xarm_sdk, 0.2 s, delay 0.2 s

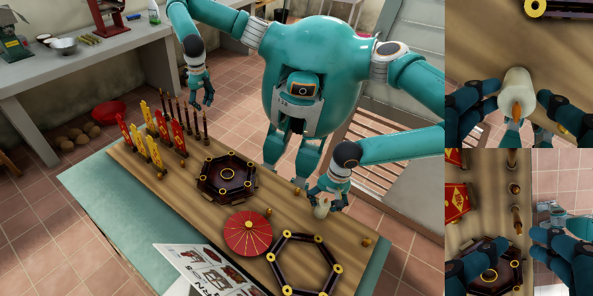R 323 -306 228, -7 1 -100, -98 17 7, 22, tips 0 -20 145, 12 19 146, -12 19 146. L 417 224 77, -1 0 -100, 35 -94 -1, 39, tips 0 29 145, 12 -28 146, -12 -28 146. Base. Camera 960 189 776, -60 -39 -70, -52 85 -2
right.set_servo_cartesian([323.2, -306.1, 227.8, 175.8, 0.0, -99.6])
right.set_gripper_position(148)
right.move_thumb(0.0, -20.0, 145.4)
right.move_index(11.5, 19.0, 146.2)
right.move_middle(-11.5, 19.0, 146.2)
left.set_servo_cartesian([417.0, 224.3, 77.0, -179.7, 0.5, 20.8])
left.set_gripper_position(265)
left.move_thumb(0.0, 28.8, 145.5)
left.move_index(11.5, -27.6, 146.5)
left.move_middle(-11.5, -27.6, 146.5)
base.move(0.0, 0.0, 0.0)

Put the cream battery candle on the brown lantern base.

right.set_servo_cartesian([323.2, -306.1, 225.8, 175.9, 0.0, -99.6])
right.set_gripper_position(149)
right.move_thumb(0.0, -19.6, 145.2)
right.move_index(11.5, 19.2, 146.2)
right.move_middle(-11.5, 19.3, 146.2)
left.set_servo_cartesian([416.6, 224.4, 73.7, -179.8, 0.4, 20.8])
left.set_gripper_position(108)
left.move_thumb(0.0, 0.3, 135.1)
left.move_index(11.5, -5.7, 140.2)
left.move_middle(-11.5, -5.7, 140.2)
